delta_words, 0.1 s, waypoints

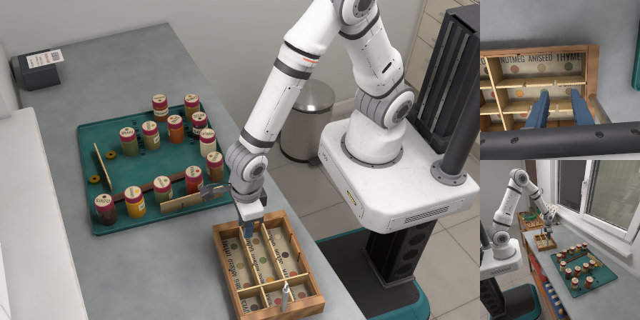R 17 964 726, 0 100 -1, -31 1 95, 30. Base. Camera 1071, 0 71 70, 100 0 0

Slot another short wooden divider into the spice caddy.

R left 44 up 12 away 64 cw 2 close 1 B500500500
